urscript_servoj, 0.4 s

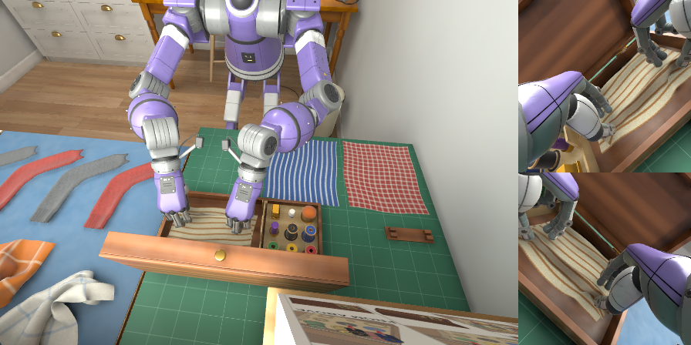R joints 100 17 -49 68 39 -73 23, 713 -79 799, 0 0 -100, 97 23 0, 19, tips 15 30 124, 24 63 126, 6 64 125, -10 40 66. L joints 102 16 -53 67 40 -72 26, 714 66 798, 0 0 -100, -97 22 0, 19, tips 15 -30 125, 24 -64 126, 6 -64 126, -10 -40 66. Torso joints 272. Base. Camera 978 147 1379, -58 -7 -81, -11 99 0
servoj([1.7428, 0.2976, -0.8519, 1.1920, 0.6775, -1.2823, 0.3965]) # right
rq_move(206) # right
set_thumb([0.015, 0.030, 0.124]) # right
set_index([0.024, 0.063, 0.126]) # right
set_middle([0.006, 0.064, 0.125]) # right
set_ring([-0.010, 0.040, 0.066]) # right
servoj([1.7776, 0.2878, -0.9249, 1.1707, 0.7053, -1.2552, 0.4453]) # left
rq_move(204) # left
set_thumb([0.015, -0.030, 0.125]) # left
set_index([0.024, -0.064, 0.126]) # left
set_middle([0.006, -0.064, 0.126]) # left
set_ring([-0.010, -0.040, 0.066]) # left
set_torso([0.272])
set_base([0.000, 0.000, 0.0000])

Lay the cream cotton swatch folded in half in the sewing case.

servoj([1.7668, 0.3071, -0.8715, 1.1987, 0.7008, -1.2911, 0.4084]) # right
rq_move(188) # right
set_thumb([0.015, 0.026, 0.124]) # right
set_index([0.024, 0.068, 0.125]) # right
set_middle([0.006, 0.067, 0.125]) # right
servoj([1.7918, 0.2888, -0.9206, 1.1779, 0.7125, -1.2738, 0.4455]) # left
rq_move(188) # left
set_thumb([0.015, -0.027, 0.124]) # left
set_index([0.023, -0.067, 0.125]) # left
set_middle([0.006, -0.068, 0.126]) # left
set_ring([-0.010, -0.040, 0.065]) # left
